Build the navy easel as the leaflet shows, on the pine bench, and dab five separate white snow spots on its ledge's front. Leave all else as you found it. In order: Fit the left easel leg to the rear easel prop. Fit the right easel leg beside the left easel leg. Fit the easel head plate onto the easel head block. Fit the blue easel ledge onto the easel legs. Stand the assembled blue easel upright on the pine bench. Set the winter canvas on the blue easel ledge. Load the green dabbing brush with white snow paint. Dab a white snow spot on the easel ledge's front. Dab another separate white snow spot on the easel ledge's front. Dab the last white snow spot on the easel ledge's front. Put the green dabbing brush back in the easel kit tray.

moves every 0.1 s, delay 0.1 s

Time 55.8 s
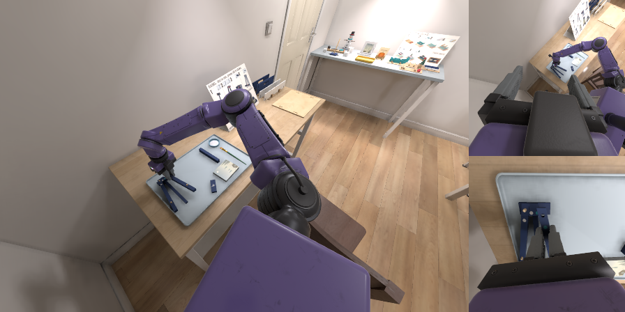C548 R425648354500600500549500587014e503561357 L419463269492565575597523490094e448503203 E440548

R499509500
R499512501501499499500
R499513501
R500515500
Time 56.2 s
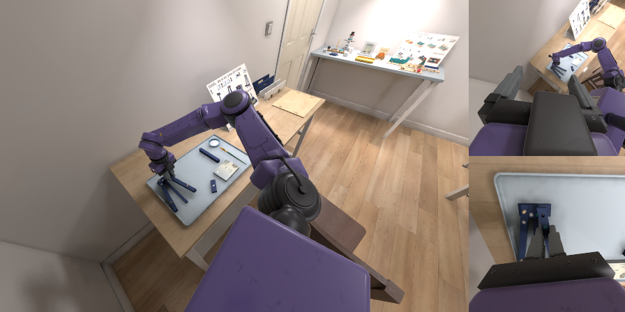C548 R425651354500600500548500588014e502562356 L419463269492565575597523490094e448503203 E440548

R500517500500500500500
R500520499
R500523500
R499515501
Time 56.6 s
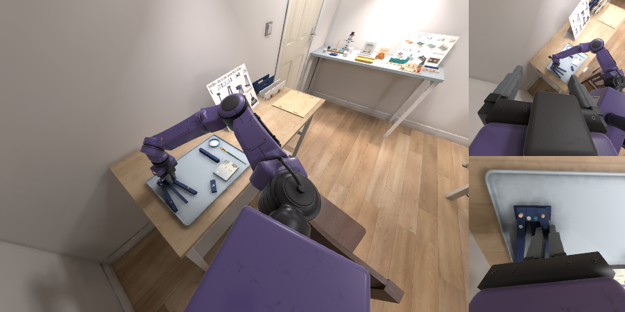C548 R425655354500600500548500588014e500564356 L419463269492565575597523490094e448504203 E440548

hold
R501508501
R501503501
R501498501
